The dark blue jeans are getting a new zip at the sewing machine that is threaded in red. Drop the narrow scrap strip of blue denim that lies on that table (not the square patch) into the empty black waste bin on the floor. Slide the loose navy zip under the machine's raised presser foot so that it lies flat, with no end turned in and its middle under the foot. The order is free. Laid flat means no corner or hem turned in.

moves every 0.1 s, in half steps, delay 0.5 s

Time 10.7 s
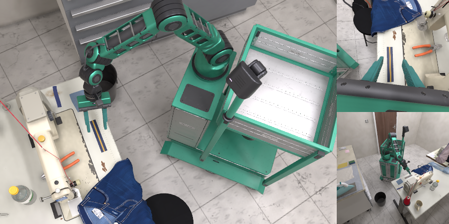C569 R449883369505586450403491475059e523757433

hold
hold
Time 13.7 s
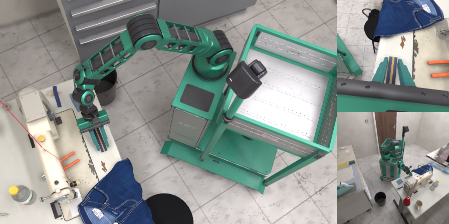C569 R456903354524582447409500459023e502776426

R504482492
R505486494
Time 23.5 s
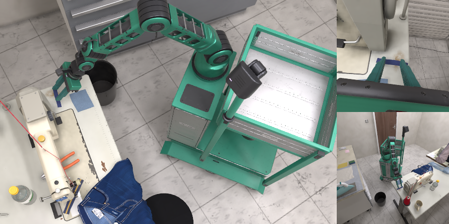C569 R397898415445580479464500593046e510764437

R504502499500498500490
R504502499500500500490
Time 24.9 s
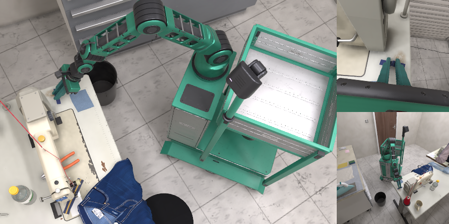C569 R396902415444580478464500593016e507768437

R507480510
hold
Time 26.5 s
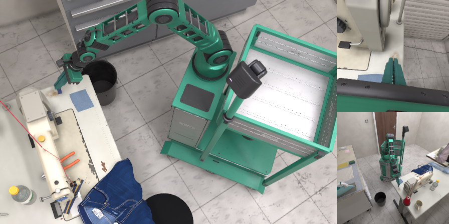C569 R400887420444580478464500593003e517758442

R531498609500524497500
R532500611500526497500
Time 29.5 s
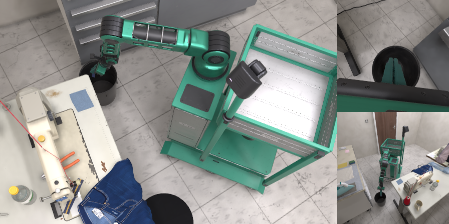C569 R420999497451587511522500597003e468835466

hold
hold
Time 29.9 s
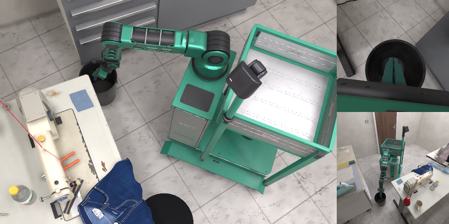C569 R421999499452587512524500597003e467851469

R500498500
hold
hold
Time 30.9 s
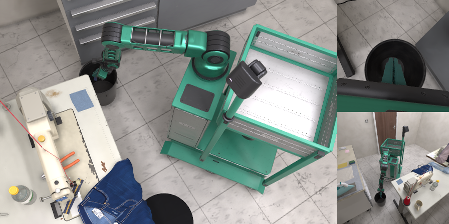C569 R421999499451587512524500597003e467852469

R500498500500500500527
R500498500
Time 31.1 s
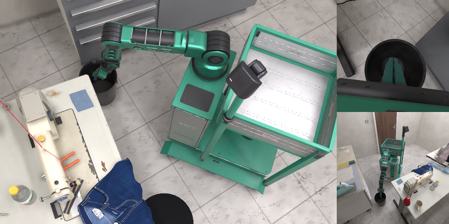C569 R421999499451587512524500597003e467852469

hold
hold
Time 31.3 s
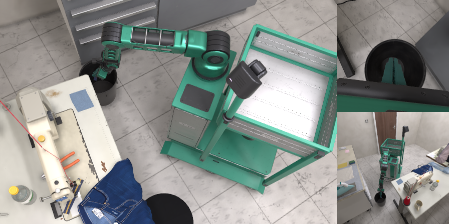C569 R421999499452587512524500597008e467852469

hold
R506490498
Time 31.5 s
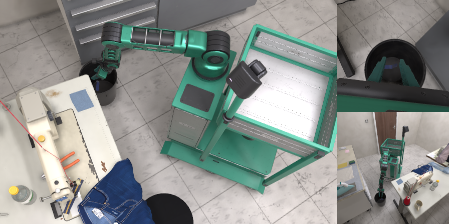C569 R421999499452587512524500597043e467852469

R514476495
R522456493
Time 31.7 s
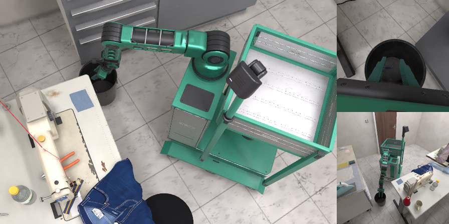C569 R421999499452587512524500597050e467852469

R532438493
R540426490e503448490
R543416488e506438488
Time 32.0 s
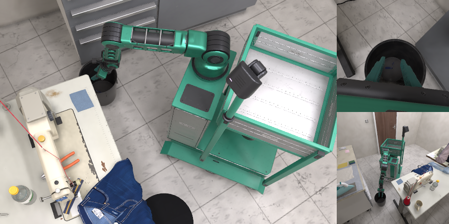C569 R421999499452587512524500597050e467852469

R543418488e508438491
R541424492
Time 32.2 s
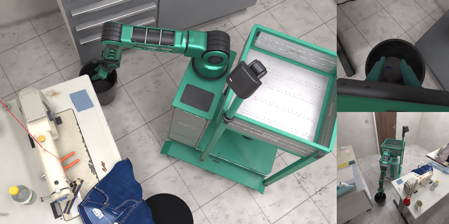C569 R422999499452587512524500597050e467850469

R534438492
R522458493
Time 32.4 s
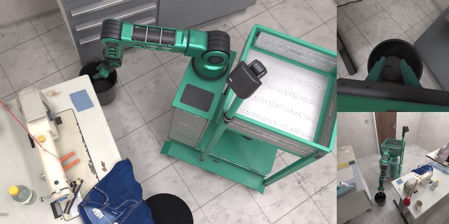C569 R425999498452587512524500597050e467843468

R515474497
hold
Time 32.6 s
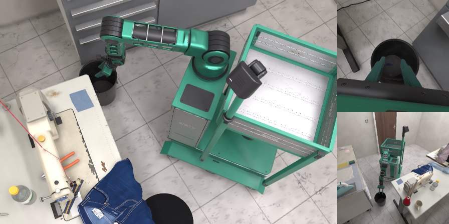C569 R430998497451587512524500597050e468835466

hold
hold
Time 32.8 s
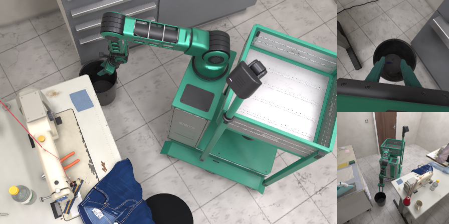C569 R434990496451587512524500597050e470826465

R502498499
hold
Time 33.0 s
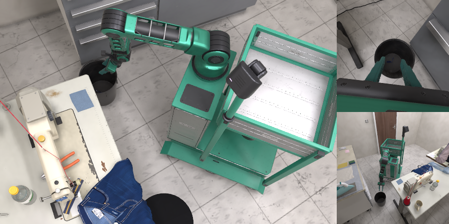C569 R437985495452587512524500597050e471822465

hold
R502498499
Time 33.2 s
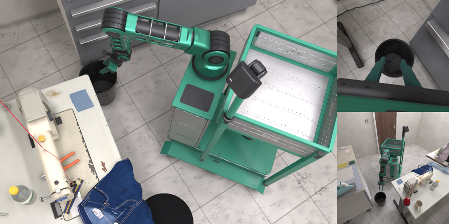C569 R438984495452587512524500597050e471820465

hold
hold
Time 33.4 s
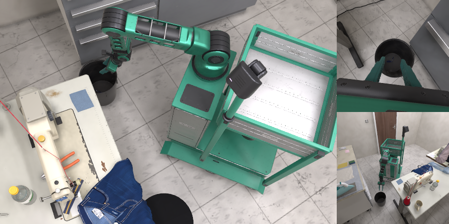C569 R438984495452587512524500597050e471820465

hold
hold
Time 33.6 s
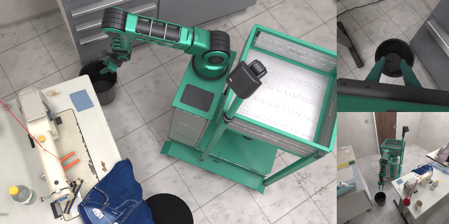C569 R438984495452587512524500597050e471820465

hold
hold
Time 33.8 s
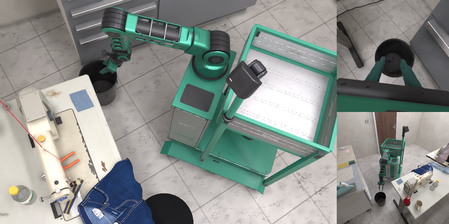C569 R438984495452587512524500597050e471820465

hold
hold
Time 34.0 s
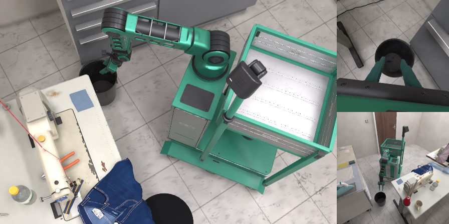C569 R438984495452587512524500597050e471820465

done
